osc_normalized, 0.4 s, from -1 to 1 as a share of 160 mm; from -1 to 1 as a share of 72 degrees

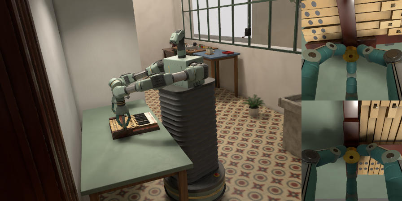R 499 -252 85, 0 0 -100, 77 64 0, 21, tips 0 -18 145, 16 9 146, -16 9 145. L 588 -1 86, 0 0 -100, -100 -8 0, 21, tips 0 18 145, 17 -9 146, -16 -10 146. Base. Camera 1261 1468 771, -50 -81 -31, -82 56 -12

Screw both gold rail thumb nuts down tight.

[0.000, 0.000, 0.000, 0.000, 0.000, 0.000, 0.60, 0.000, -0.104, 0.038, 0.109, 0.062, 0.050, -0.108, 0.064, 0.050, 0.000, 0.000, 0.000, 0.000, 0.000, 0.000, 0.60, 0.000, 0.072, 0.020, 0.087, -0.052, 0.035, -0.088, -0.039, 0.032, 0.000, 0.000, 0.000]
